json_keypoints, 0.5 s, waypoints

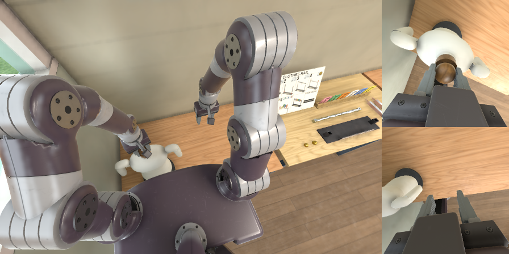R 362 -180 443, 3 0 -100, 2 -100 0, 48. L 298 122 411, 0 0 -100, 29 -96 0, 40. Base. Camera 6 -16 1047, 48 -13 -87, -27 -96 0
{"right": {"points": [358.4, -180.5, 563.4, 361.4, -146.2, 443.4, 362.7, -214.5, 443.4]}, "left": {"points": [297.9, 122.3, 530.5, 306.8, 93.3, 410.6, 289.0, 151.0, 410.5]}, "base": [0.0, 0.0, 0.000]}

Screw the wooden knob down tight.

{"right": {"points": [358.4, -180.9, 563.3, 361.4, -146.6, 443.3, 362.8, -214.9, 443.3]}, "left": {"points": [298.4, 123.1, 530.6, 278.3, 104.3, 410.6, 317.8, 141.8, 410.5]}, "base": [-0.2, -0.2, 0.000]}
